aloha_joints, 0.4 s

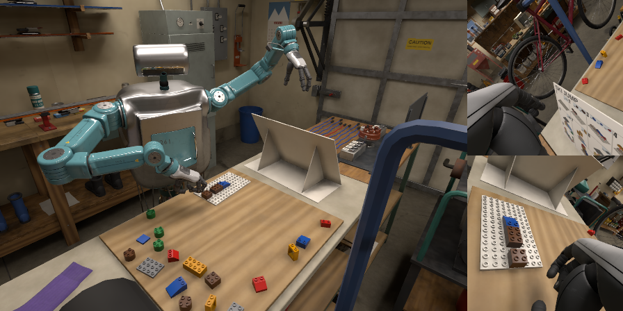R joints 84 42 -83 120 77 -56 16, 404 -47 75, -11 5 -99, 43 90 0, 22, tips 16 21 106, 17 73 107, 6 43 73. L joints 40 108 12 99 109 -94 12, 347 478 408, 1 0 -100, -100 0 -1, 96, tips 15 12 123, 21 -106 124, 4 -106 125. Torso joints 293. Base. Camera 1198 -352 657, -76 47 -45, 52 85 1
[0.704, 1.886, 0.217, 1.723, 1.903, -1.643, 0.213, 1.00, 0.015, 0.012, 0.123, 0.021, -0.106, 0.124, 0.004, -0.106, 0.125, 1.464, 0.740, -1.447, 2.102, 1.351, -0.969, 0.276, 0.23, 0.016, 0.021, 0.106, 0.017, 0.073, 0.107, 0.006, 0.043, 0.073, 0.293, 0.000, 0.000, 0.000]

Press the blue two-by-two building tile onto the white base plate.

[0.703, 1.887, 0.217, 1.723, 1.903, -1.643, 0.213, 1.00, 0.015, 0.012, 0.123, 0.021, -0.106, 0.124, 0.004, -0.106, 0.125, 1.447, 0.824, -1.368, 1.842, 1.840, -1.119, -0.479, 0.27, 0.016, 0.018, 0.107, 0.016, 0.075, 0.108, 0.007, 0.043, 0.074, 0.293, 0.000, 0.000, 0.000]
